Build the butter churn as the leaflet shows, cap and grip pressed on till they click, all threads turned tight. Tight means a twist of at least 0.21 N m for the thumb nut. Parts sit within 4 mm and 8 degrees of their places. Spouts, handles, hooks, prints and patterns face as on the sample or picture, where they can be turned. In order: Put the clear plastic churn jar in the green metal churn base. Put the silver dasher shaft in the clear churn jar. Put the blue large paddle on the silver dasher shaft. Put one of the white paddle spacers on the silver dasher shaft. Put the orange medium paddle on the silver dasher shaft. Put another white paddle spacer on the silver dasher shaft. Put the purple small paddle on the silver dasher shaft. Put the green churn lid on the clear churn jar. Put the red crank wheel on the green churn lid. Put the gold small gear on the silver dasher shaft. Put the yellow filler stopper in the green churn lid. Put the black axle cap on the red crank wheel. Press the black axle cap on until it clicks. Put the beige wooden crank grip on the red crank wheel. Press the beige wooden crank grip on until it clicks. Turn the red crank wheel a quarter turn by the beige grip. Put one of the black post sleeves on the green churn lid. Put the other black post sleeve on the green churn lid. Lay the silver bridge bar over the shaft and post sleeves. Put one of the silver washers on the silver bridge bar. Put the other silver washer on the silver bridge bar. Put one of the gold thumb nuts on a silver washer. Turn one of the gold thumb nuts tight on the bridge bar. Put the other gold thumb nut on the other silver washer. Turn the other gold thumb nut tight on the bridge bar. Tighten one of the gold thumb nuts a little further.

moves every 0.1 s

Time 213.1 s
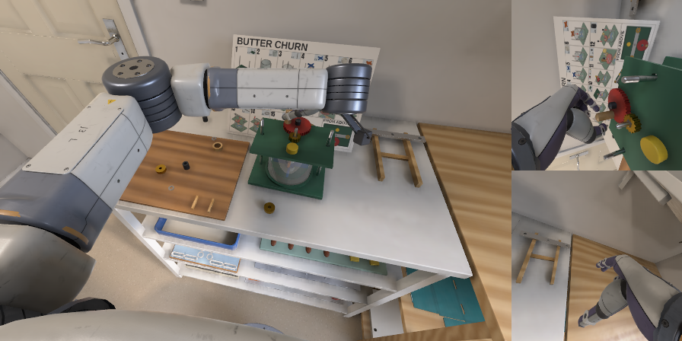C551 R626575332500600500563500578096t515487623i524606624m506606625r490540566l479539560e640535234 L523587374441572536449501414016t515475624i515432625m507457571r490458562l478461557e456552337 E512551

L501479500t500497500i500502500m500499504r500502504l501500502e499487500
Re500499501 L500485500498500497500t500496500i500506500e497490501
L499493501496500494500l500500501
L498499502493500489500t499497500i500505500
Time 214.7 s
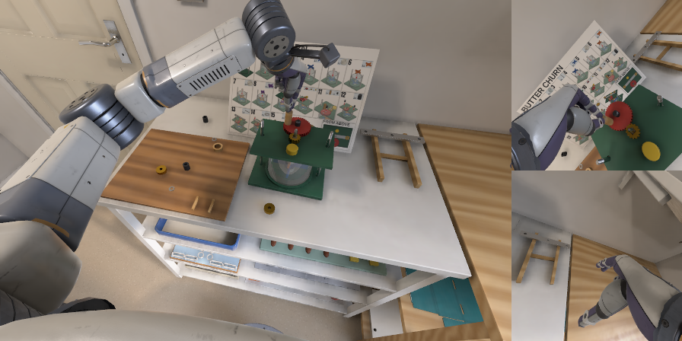C551 R626576332500600500563500578096t515487623i524606624m506606625r490540566l479539560e640535234 L522583375500600500449500414000t515461625i517449626m506456574r490460566l479461559e434564335 E512551

L500509500t500492497i501508497
L500509500t503473487i506528486m501500497r500499498l500500498
L500511500t506458473i510543470r500500497
L500515500t507458473i510543469m500500497l501500497
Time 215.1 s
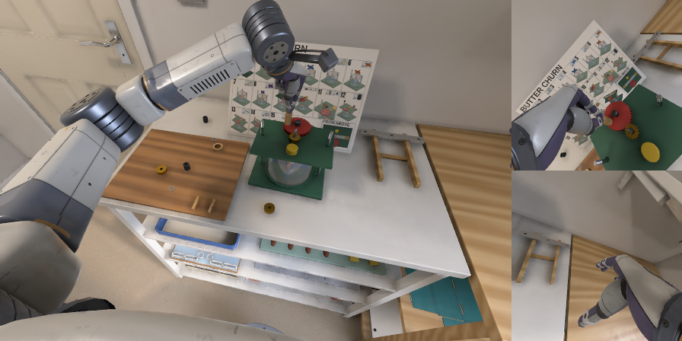C551 R626576332500600500563499578096t515487623i524606624m506606625r490540566l479539560e640536235 L522585376501600501449501414000t514458623i517450625m506456572r490460564l478461558e433565336 E512551

L500518501t506462478i509539474m500500497r500500497
L499518501t506468482i508535478m500500497r500500497l501499498
Lt505472486i507531483m500500497r500500497l500500498
Lt504477490i505526487m500500497r500499498l500499498
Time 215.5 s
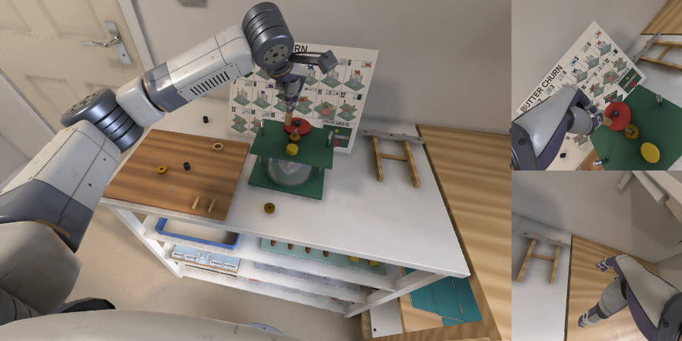C551 R626576332500600501563499578096t515487623i524606624m506606625r490540566l479539560e640536235 L523585376502600501449502414000t514458623i517450625m506456568r490460561l479460555e433566336 E512551

Lt503483493i504521491
Lt503488496i503515494m500500499
Lt502493498i501509497m500500501r499500501l500500501
Lt502495499i501507498m500500503r499500502l500501502
hold
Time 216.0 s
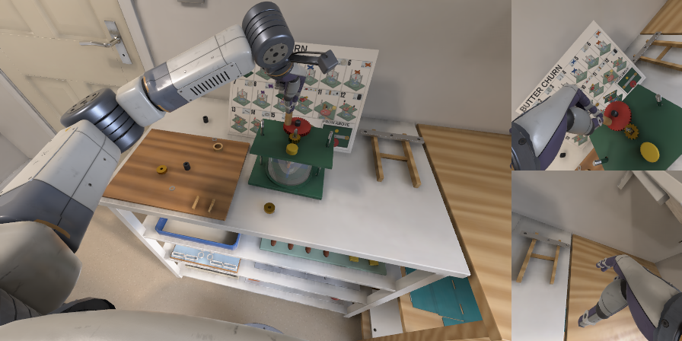C551 R626576332500600501563499578096t515487623i524606624m506606625r490540566l479539560e640536235 L522585376501600501449502414000t514459624i517450625m506456567r490459560l479460555e433566336 E512551

L499513502m500500502r500500502
L499508502m500500501
L499503502t502499499i501503499m500500502l501500501
L499498501t501508500i499492500m500500503r500500502l500500502
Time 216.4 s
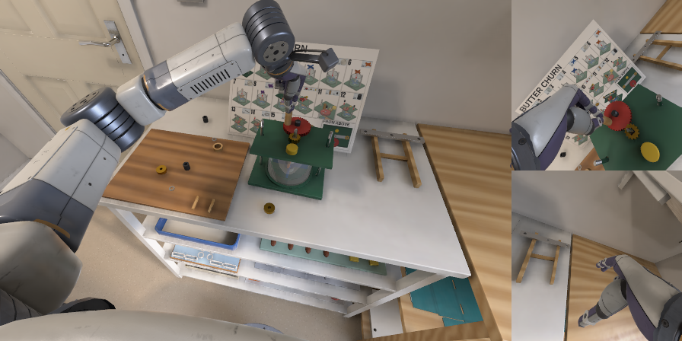C551 R626576332500600500563500578096t515487623i524606624m506606625r490540566l479539560e640535234 L522584376501600500449500414000t514460624i517450625m506456570r490459563l479461556e433565335 E512551

L499496500t501515501i498482501m500500504l500501502
L499497500t501514501i498479501r500500502l500500502
L499503500i499486500r500500502
L499509500l501500501
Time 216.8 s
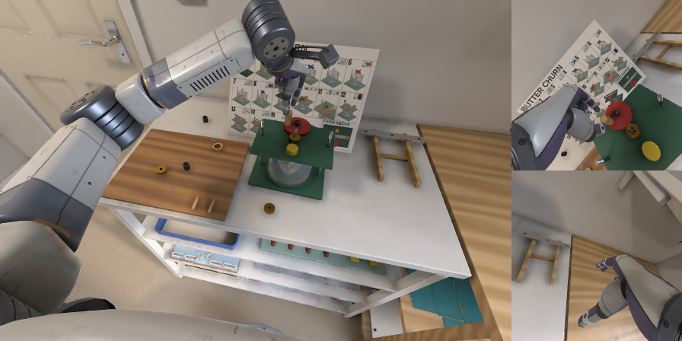C551 R626576332500600500563500578096t515487623i524606624m506606625r490540566l479539560e640535234 L522583375500600500449500414014t515473625i515432626m506456574r490459565l478461558e433565335 E512551

L500514500i500500499
L500514500t500493500i500505500
L500510500t500492500
Li500505500
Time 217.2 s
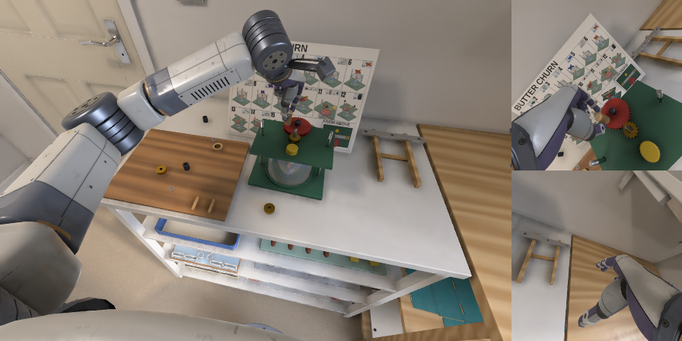C551 R626576332500600500563500578096t515487623i524606624m506606625r490540566l479539560e640535234 L522588375500600500449500414013t515472625i515433626m506456574r490459566l479461559e433567335 E512551

Lt500494500i500506500
Lt500495500i500506500
Lt500499500i500506500
Lt501494498i501506498
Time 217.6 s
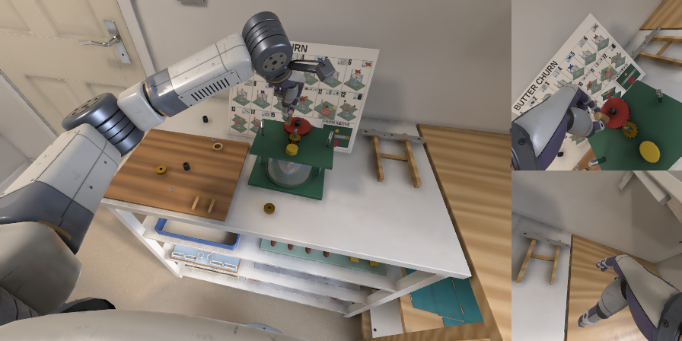C551 R626576332500600500563500578096t515487623i524606624m506606625r490540566l479539560e640535234 L522589375500600500449500414006t515467625i515437626m506456574r490459566l479461559e433567335 E512551

Lt501488496i502510496m500500497r500500497l500499498
Lt501483494i502514495l500500497
L500500501500503500500i502514495m500500497r500500497l501500497
L501500502500508500500i502515495m500500497r500500497l501499498
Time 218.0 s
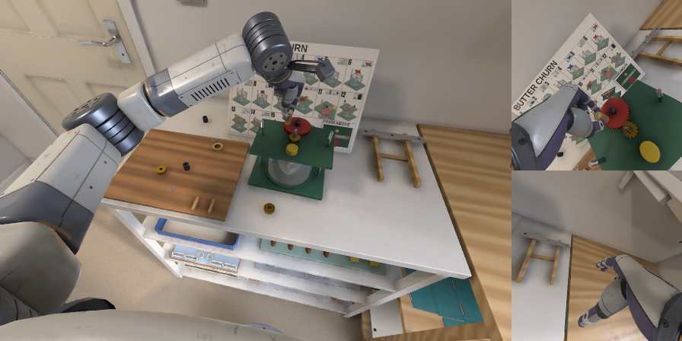C551 R626576332500600500563500578096t515487623i524606624m506606625r490540566l479539560e640535234 L522589375500600500448500414004t515466624i515438626m506456571r490460563l479461557e432568335 E512551

L501500504500516500500m500500497r500500497l501499498
L502500505500522500500t502485495m500500497l500500498
L503500505500526500500m500500497r500500497l500500498
L504500505500529500500
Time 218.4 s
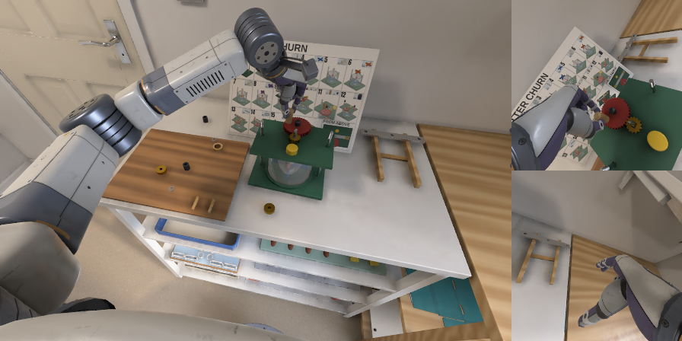C551 R626576332500600500563500578096t515487623i524606624m506606625r490540566l479539560e640535234 L522589377500600500431500428004t515466624i515438626m506456568r490460560l479460554e431568334 E512551

L505500505500530499500m500500497r500499497l500499498
L505500505500531499500e508498502
L506500504500531500500m500500497l500499498e511496502
L506500503501531500500m500500497r500499499
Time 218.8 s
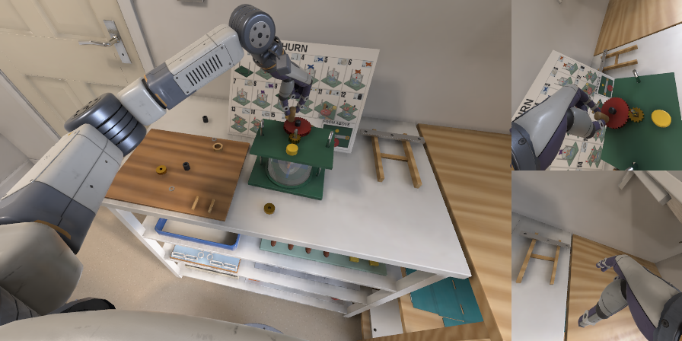C551 R626576332500600500563500578096t515487623i524606624m506606625r490540566l479539560e640535234 L524589379500600499406500467004t515466624i515438626m507456565r490459557l479459552e434567335 E512551

L507500502501530500500
L507500502500530500500
L507500502500531500500m500499500r499499499l500499500
L507501501500531500500
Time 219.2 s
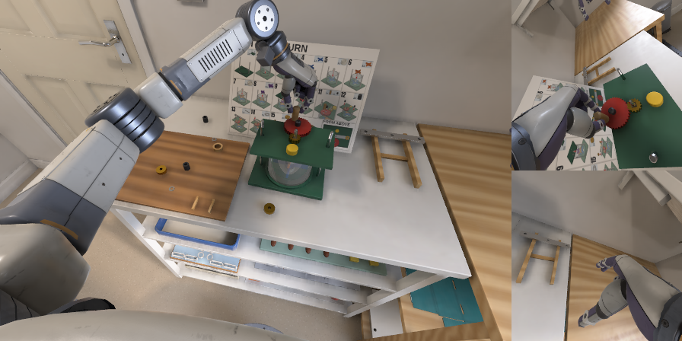C551 R626576332500600500563500578096t515487623i524606624m506606625r490540566l479539560e640535234 L527589380500600500400500508004t515466624i515438626m507455563r490458557l478459551e444566336 E512551

L507500500500530500500
L506500499500528500500
L505500499501522500500
L504500499501516500500
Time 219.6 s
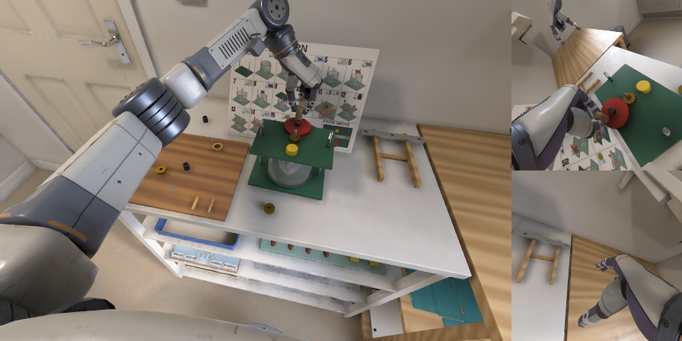C551 R626576332500600500563500578096t515487623i524606624m506606625r490540566l479539560e640535234 L529589380501600500410501544004t515466624i515438626m507455563r490457556l478458551e457561336 E512551

L502500499500509501500
hold
hold
Lt501487496i502513496
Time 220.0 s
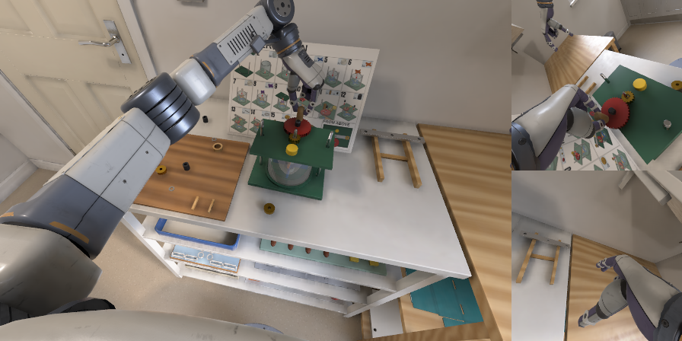C551 R626576332500600500563500578096t515487623i524606624m506606625r490540566l479539560e640535234 L530589379500600499414500551004t515466624i515438626m507455563r490457556l478458551e461559336 E512551

Lt501495499i501505499
Lt500501500i500499500
Lt500503500i500497500
Lt500504500i499495500
Lt501510500i500491500m500502503r500501502l501502502
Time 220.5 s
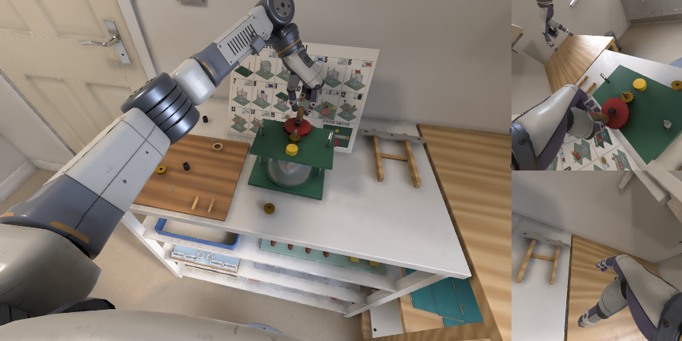C551 R626576332500600500563500578096t515487623i524606624m506606625r490540566l479539560e640535234 L530589379500600500414500551009t515469625i515435626m507455563r490457556l478458551e460559336 E512551

Lt501508500i500495500m500501504r500502506l500501503
Lt500505500m500501507r500500505l501502505
Lm500501507r500501503l500501503
Lm500500506r500500502
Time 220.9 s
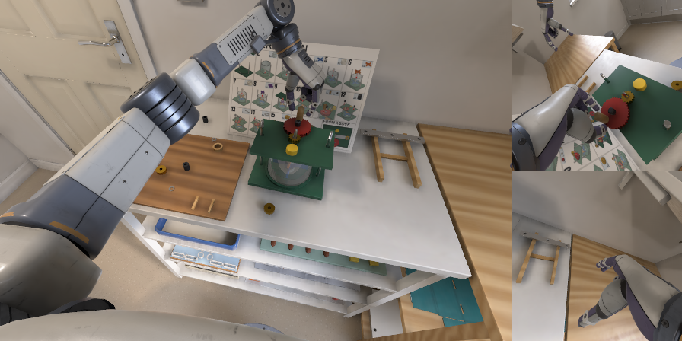C551 R626576332500600500563500578096t515487623i524606624m506606625r490540566l479539560e640535234 L530589379500600500414500551018t515476625i515430626m507457570r490459561l478460556e460559336 E512551

Lm500500502r500500502l500500502
Lm499500502r500500502
Lr500500502
Lm500500502r500500502l501500502
Lr500500502
hold
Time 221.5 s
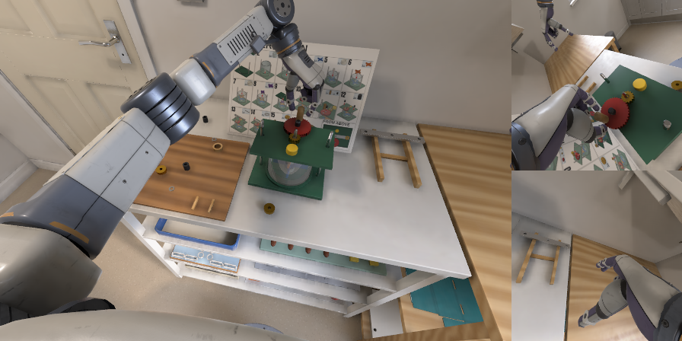C551 R626576332500600500563500578096t515487623i524606624m506606625r490540566l479539560e640535234 L530589380500600500414500551018t515476625i515430626m507457574r490459566l479461559e460559336 E512551

Lr500501501l500501501
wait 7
L501500499
L501499499t500494500i500506500
hold
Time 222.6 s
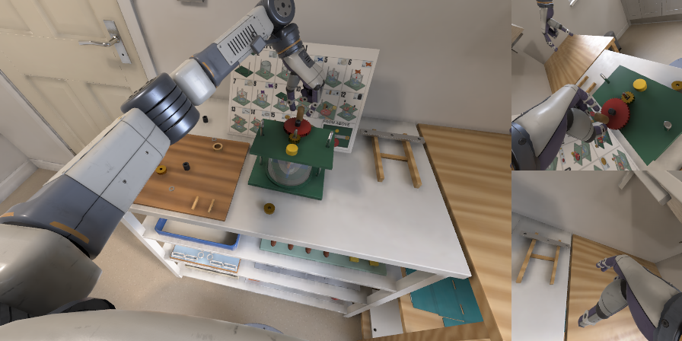C551 R626576332500600500563500578096t515487623i524606624m506606625r490540566l479539560e640535234 L530589379500600500414500551014t515474625i515432626m507457574r490460566l478461560e460559336 E512551

Lt500494500i500506500
Lt500495500i500507500
Lt500495500i500507500
Lt500495500i501507500
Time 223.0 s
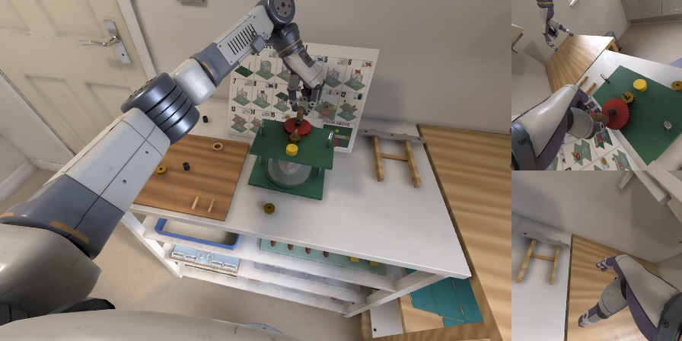C551 R626576332500600500563500578096t515487623i524606624m506606625r490540566l479539560e640535234 L530589379500600500414500551006t515469625i515439626m507457574r490460566l478461560e460559336 E512551

Lt500496499i501505499
Lt501491497i502510497m500500498r500500498l501499498
Lt501485495i502515494m500500497r500500497
Lt501484494m500500497l501499497
Lt501482494i502516494m500500497r500500497
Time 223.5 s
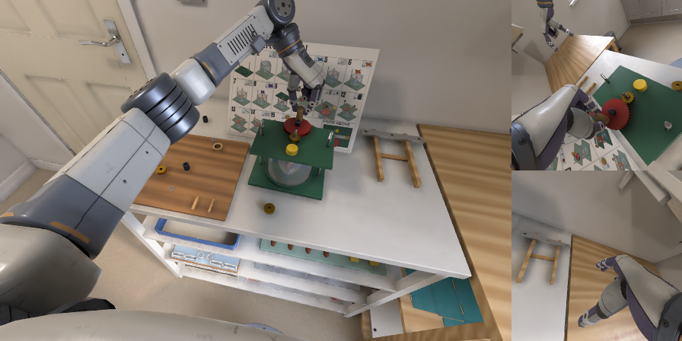C551 R626576332500600500563500578096t515487623i524606624m506606625r490540566l479539560e640535234 L530589379500600500414500551005t515468625i516440626m507456572r490460564l479460557e460559336 E512551

L500500500500498500500t502483495m500500497r500500497l501500498
L499500500500495500500m500500497l500500498
L499500500500494500500m500500497r500500497l500500498
L498500500500494500500
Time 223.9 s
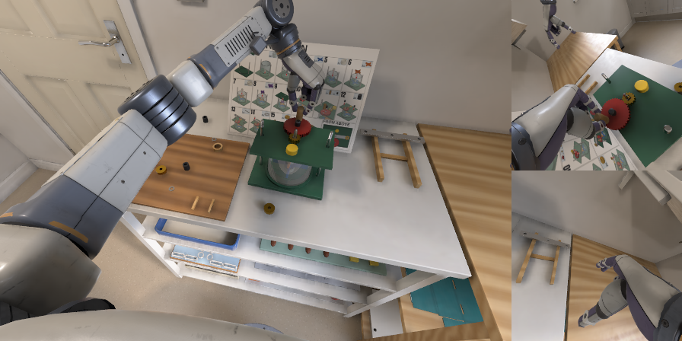C551 R626576332500600500563500578096t515487623i524606624m506606625r490540566l479539560e640535234 L530589379500600500411500546005t515468625i515440626m507456568r490460561l479460555e458560336 E512551

Lm500500497r500499497l500499498
hold
Lm500500497r500499498l500499498
Lt501488496i502512496
Lt501496499i501504499m500500501r500501500l500501500
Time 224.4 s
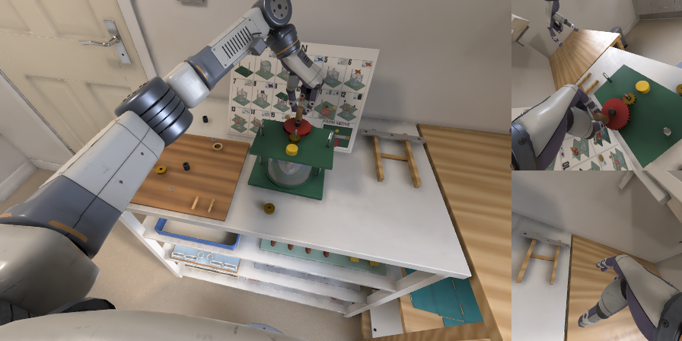C551 R626576332500600500563500578096t515487623i524606624m506606625r490540566l479539560e640535234 L530589379500600500410500543006t515468625i516440626m507456565r490459558l478460552e457561336 E512551

Lt500501500i500499500r500500501l500501501
Lt500503500i499497500r500500501
Lt500505500i499495500
Lt500510499i499489499m500501503r500500503l501501502
Lt500506500i500492500m500502504r500501504l501502503
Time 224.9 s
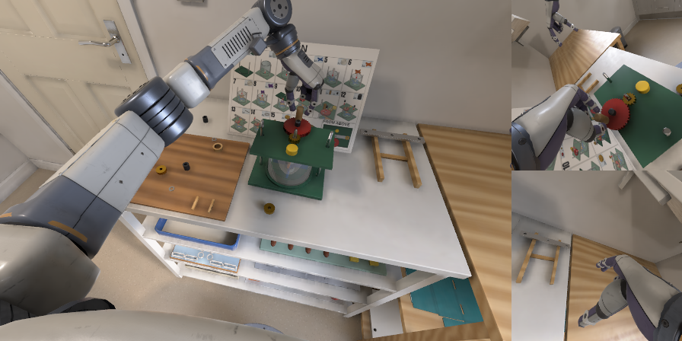C551 R626576332500600500563500578096t515487623i524606624m506606625r490540566l479539560e640535234 L530589379500600500410500544016t515476624i515432626m507457568r490459560l478461554e457561336 E512551

Lm500502504l501501505
Lm499500502r500501503
Lt500499500i500501500m499498504r500500502l500499503
Lm500500502r500500502
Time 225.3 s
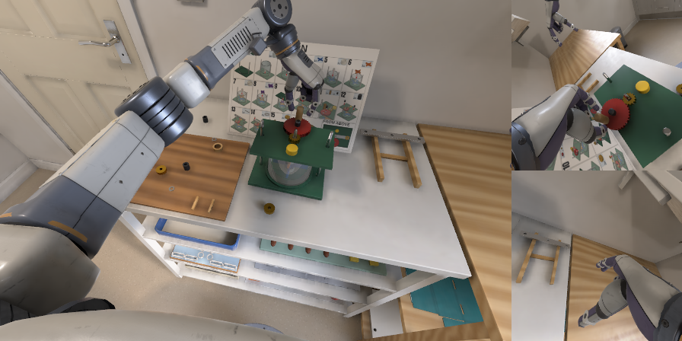C551 R626576332500600500563500578096t515487623i524606624m506606625r490540566l479539560e640535234 L530589379500600500410500544019t515477625i515429626m506457572r490460564l479461559e457561336 E512551

Lm500500502r500500502
Lm500499502r500500502
Lm500499501
Lm500499501r500499501
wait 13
L500493500
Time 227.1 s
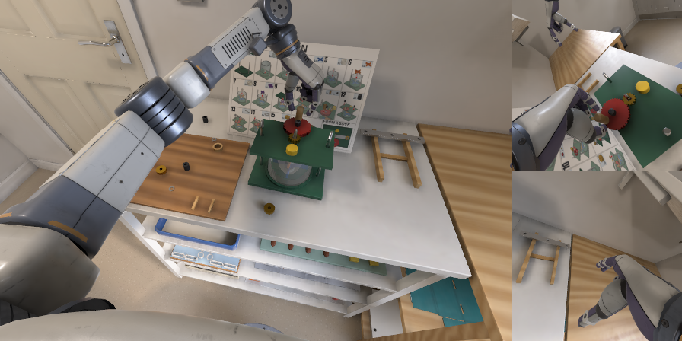C551 R626576332500600500563500578096t515487623i524606624m506606625r490540566l479539560e640535234 L530589379500600500410500544019t515476625i515430626m506457574r490460566l479461559e457561336 E512551

L500486500
L500482500
L500484500
L500489500
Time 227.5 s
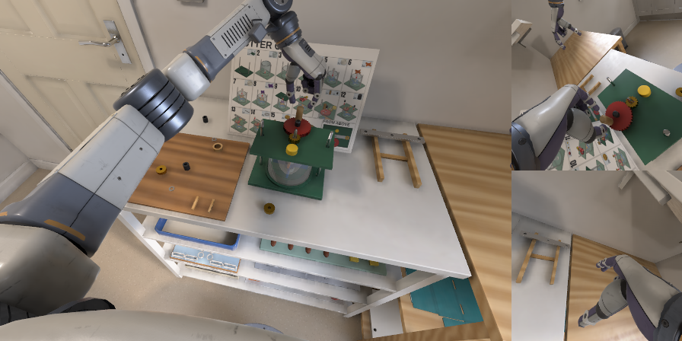C551 R626576332500600500563500578096t515487623i524606624m506606625r490540566l479539560e640535234 L530582379500600500410500543019t515476625i515430626m506457574r490460566l479461559e458558336 E512551

hold
hold
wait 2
Lt500501500i500499500m500500501
Lt500508502i501490502m499499512
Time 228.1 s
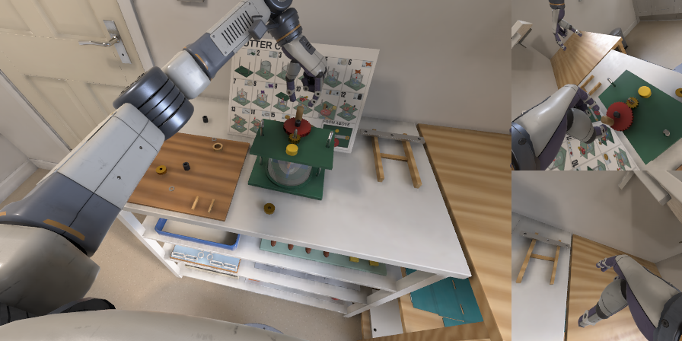C551 R626576332500600500563500578096t515487623i524606624m506606625r490540566l479539560e640535234 L530582379500600500410500544019t515477625i515429626m506457575r490460566l479461559e458557336 E512551

Lt500521501i502479501m498489532
Lt500530499i505472499m498461546
Lt500528497i504477497m500441538
Li506485497m502454518
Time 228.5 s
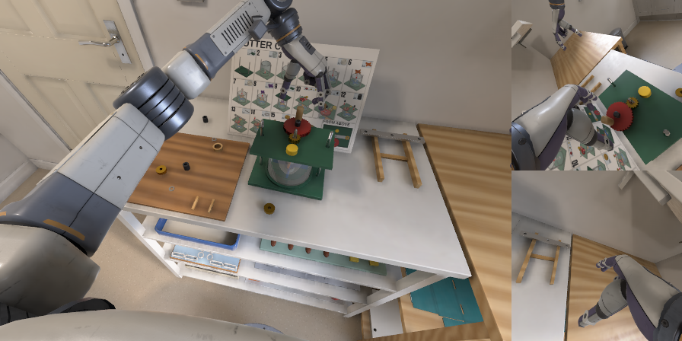C551 R626576332500600500563500578096t515487623i524606624m506606625r490540566l479539560e640535234 L530582379500600500410500544088t515508624i520399625m504412625r490460566l479461559e458557336 E512551

Lm502472503
Li503497499m501489499
hold
hold
Lm500499500
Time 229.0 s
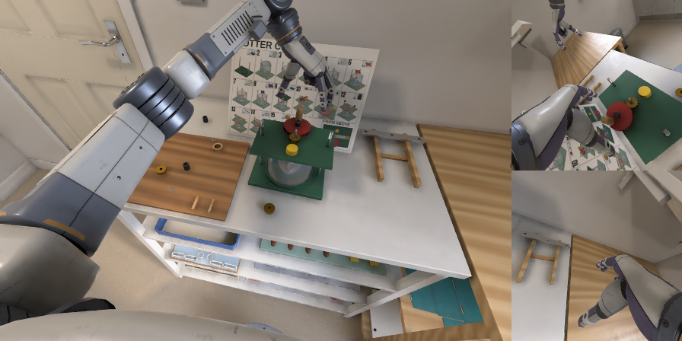C551 R626576332500600500563500578096t515487623i524606624m506606625r490540566l479539560e640535234 L530582379500600500410500544096t515512623i523395624m506394625r490460566l479461559e458557336 E512551

hold
L498499501500499500500t500488501i500510501m500508500
L491497503500495500500t500483501i500516501m500513500
L480494506500490500500t500485501i500515501m500513500e474500503
L464492511500483500500t500487500i500513500m500513500
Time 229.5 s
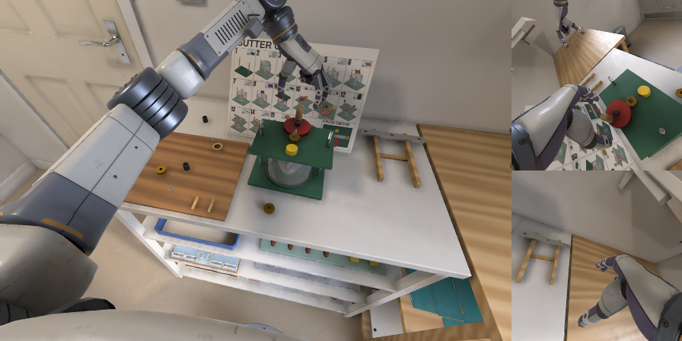C551 R626576332500600500563500578096t515487623i524606624m506606625r490540566l479539560e640535234 L526581380500600500407500538075t515497624i523409625m506405625r490460566l479461559e453557337 E512551

L450491515500477500500t500487500i500513500m500512500
L441494520500473499500t500487500i500512500m500512500
L438496524500471499500t500489500i500512500m500512500
L439501527500470500500t500490500i500506500m500512500
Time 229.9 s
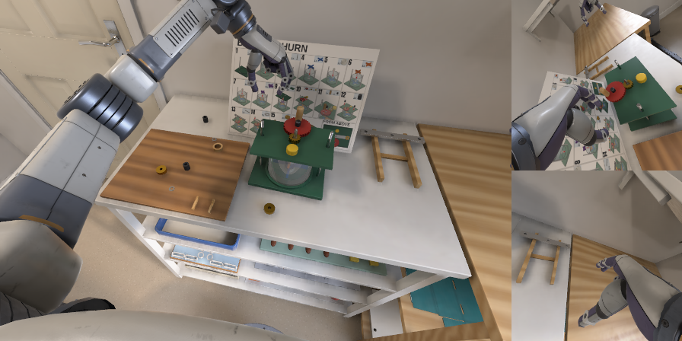C551 R626576332500600500563500578096t515487623i524606624m506606625r490540566l479539560e640535234 L505578388500600500400500504046t515483624i523424625m506420625r490460566l479461559e432560335 E512551

L441504529500470500500t500497500i500505500m500510500e454503488
L442509532500470501500t500498500i500503500m500505500
L443513533500470500500t500501500i500501500m501500500
L447519535500471500500t501495499i500502499m500501499r500500499
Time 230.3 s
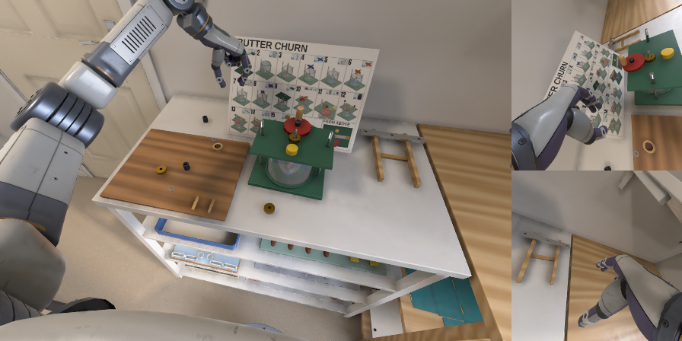C551 R626576332500600500563500578096t515487623i524606624m506606625r490540566l479539560e640535234 L482581400500600500407500463035t515479624i523429625m506429625r490460566l479461559e416562331 E512551

L449525536500472500500t501500500i501500500m500500501r499500500
L455532536500474501500t500495500i500502500m500503500r500500499
L459539534501476501500t500491499i500505500m500505499r500500497l500500497
L466548531501479501500t499500500i500499500m500501500r500500501l500500501
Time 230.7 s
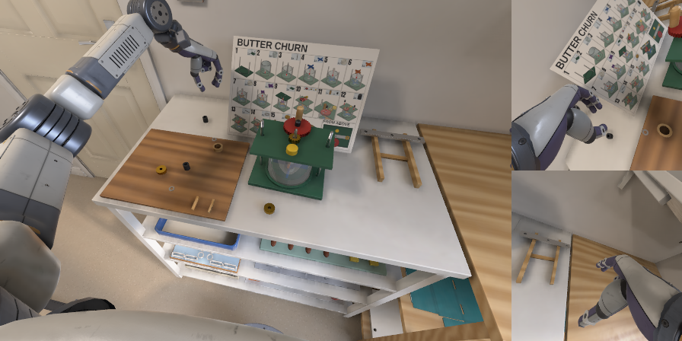C551 R626576332500600500563500578096t515487623i524606624m506606625r490540566l479539560e640535234 L463593414500600499426500432028t515474624i524431625m506431625r490460565l479461559e411566328 E512551

L472554526501483500500i500499500r500500501l500500501e500515498
L480557519500488500500t500505501
L487555513500492500500
L495545506
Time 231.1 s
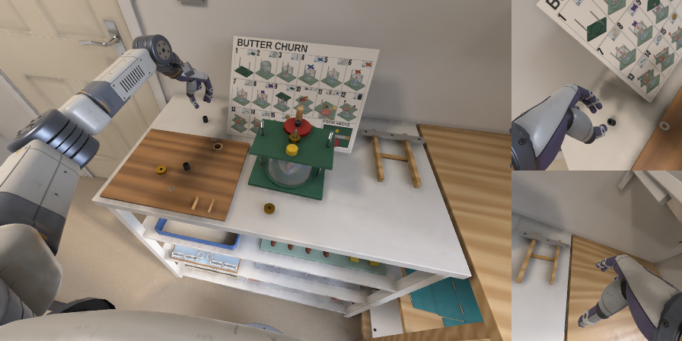C551 R626576332500600500563500578096t515487623i524606624m506606625r490540566l479539560e640535234 L454614422501600499440500420031t515476624i524430625m506430625r490460566l478461559e412572327 E512551

L499531502501498501500
L500515500
hold
hold
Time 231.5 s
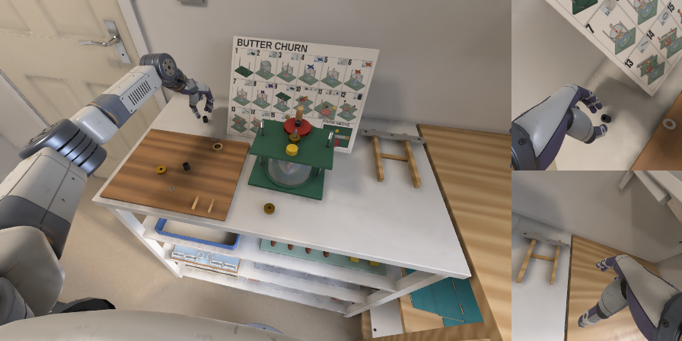C551 R626576332500600500563500578096t515487623i524606624m506606625r490540566l479539560e640535234 L453622423500600500442500419031t515476625i524430625m506430625r490460566l478461560e413576327 E512551

hold
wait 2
L500501500
L501508500
L501516500
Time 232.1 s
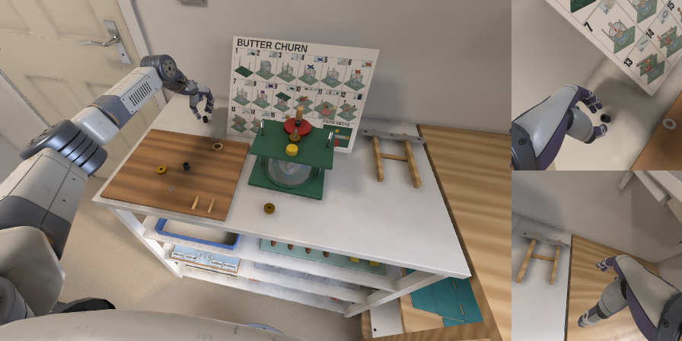C551 R626576332500600500563500578096t515487623i524606624m506606625r490540566l479539560e640535234 L454624423500600500442500419031t515476625i524430625m506430625r490460566l478461560e413576327 E512551

L501518500
L500514500
L500508500
L500503500
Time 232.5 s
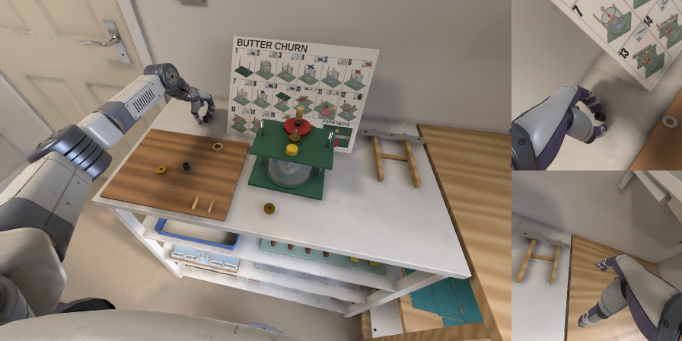C551 R626576332500600500563500578096t515487623i524606624m506606625r490540566l479539560e640535234 L453629423500600500442500419031t515476625i524430625m506430625r490460566l478461560e414579326 E512551

hold
Lt500493500i500504500m500505500
hold
Li500504500m500505500
Lt500495500i500504500m500505500
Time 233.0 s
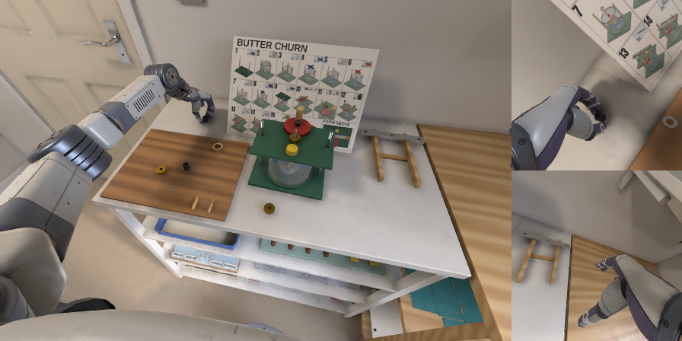C551 R626576332500600500563500578096t515487623i524606624m506606625r490540566l479539560e640535234 L454629423500600500442500419022t515471625i524433625m506435625r490460566l478461560e415579326 E512551

Lt500495500i500504500m500505500
Lt500495500i500504500m500505500
Lt500495500i500504500m500506500
Lt500499499i500504500m500506499
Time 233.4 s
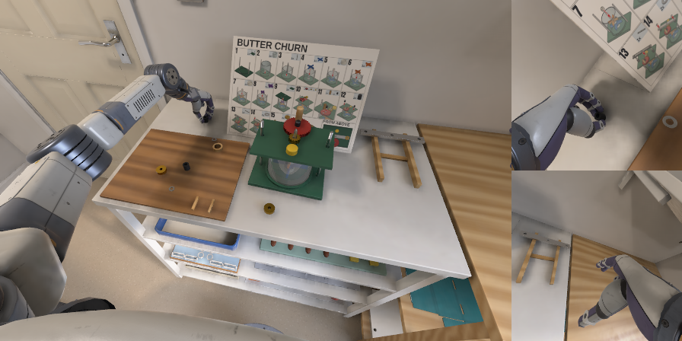C551 R626576332500600500563500578096t515487623i524606624m506606625r490540566l479539560e640535234 L454629423500600500442500419012t515466625i524438625m506440626r490460566l478461560e415579326 E512551

Lt500498499i500501500m500501499
Lt500492497i500501499m500502498r500500499l501500499
Lt501487496i499502499m500503498r500500497l501500497
Lt501486496i499504499m500506498
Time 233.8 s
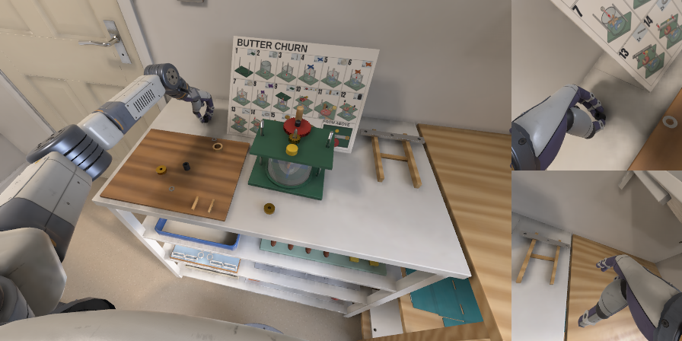C551 R626576332500600500563500578096t515487623i524606624m506606625r490540566l479539560e640535234 L454629423500600500442500419010t515465624i524438625m506441625r490460565l479461558e415579326 E512551

Lt501488497i499505499r500500497
Lt500490497i499506498m499507497r500500497l500500498
Ll501500498
Lr500500497l501499498
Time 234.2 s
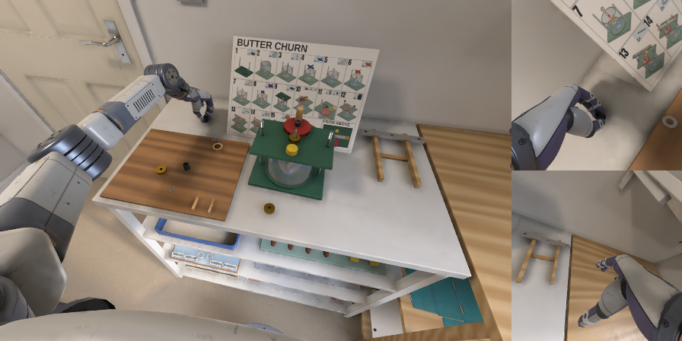C551 R626576332500600500563500578096t515487623i524606624m506606625r490540566l479539560e640535234 L454629423500600500442500419009t516464624i524439625m506441626r490460562l479461556e415579326 E512551

Lt500493498i499504499m500504498r500500497l500499498
Li499503499l500500498
Lr500499498l500500498
Ll500499498
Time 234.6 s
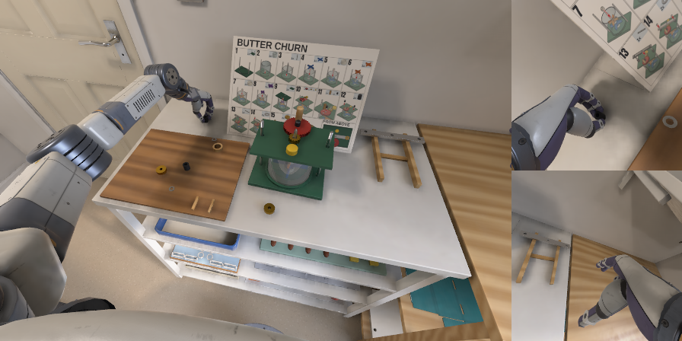C551 R626576332500600500563500578096t515487623i524606624m506606625r490540566l479539560e640535234 L454629423500600500442500419010t516464624i523439625m506441625r490459558l479460553e415579326 E512551

hold
Lr499499499
hold
L500497500
L501491499r500499499
L504482495
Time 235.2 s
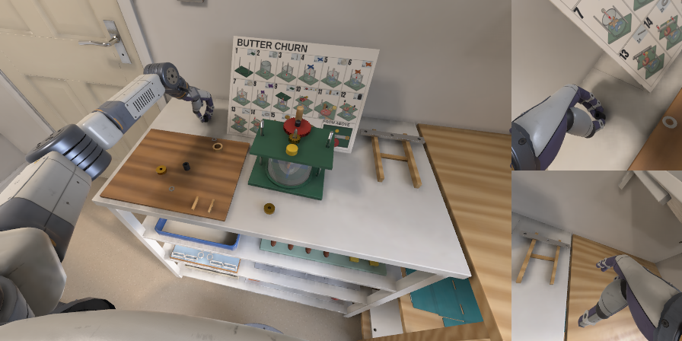C551 R626576332500600500563500578096t515487623i524606624m506606625r490540566l479539560e640535234 L454628423500600500442500419010t516464624i523439625m506441625r490458557l478459552e414578326 E512551

L511473488
L519467478
L528462469e479489493
L533461462t499491497i500504498m500505498e480488493
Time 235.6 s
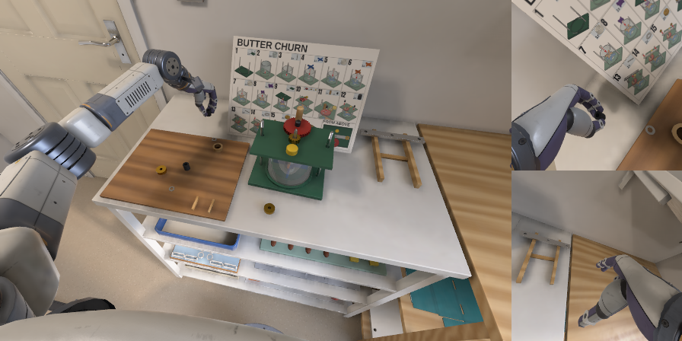C551 R626576332500600500563500578096t515487623i524606624m506606625r490540566l479539560e640535234 L461616415500600500442500419010t516464624i523439625m506441625r490458557l478459551e408575324 E512551

L535461460t499490497i500505499r500499499e485488495
L536463459t499489497m500506498
L537464459i499505499
L538465458
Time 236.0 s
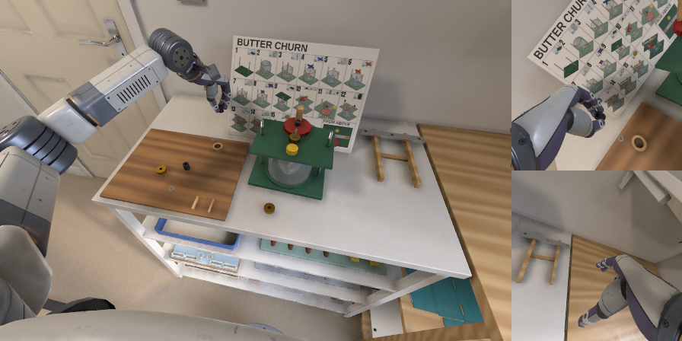C551 R626576332500600500563500578096t515487623i524606624m506606625r490540566l479539560e640535234 L475600399499600501442500419009t515464624i524439625m506441626r490457556l478459551e403571323 E512551

L538467458
L539468457
L538469457
L538472458e516487511
